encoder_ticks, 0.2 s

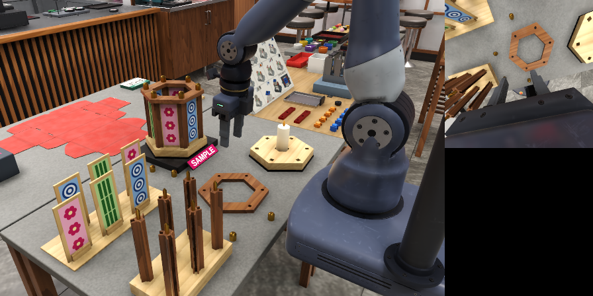R joints -1 18 116 -1 43 3, 380 6 222, 7 -1 -100, -1 -100 1, 50. Torso joints 588. Base. Camera -20 666 628, 47 -73 -49, -84 -54 -1
2032,2250,3366,2039,2532,2079,50,588,0,0,2048

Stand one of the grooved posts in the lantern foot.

1924,2253,3335,2036,2575,2189,50,588,0,0,2048
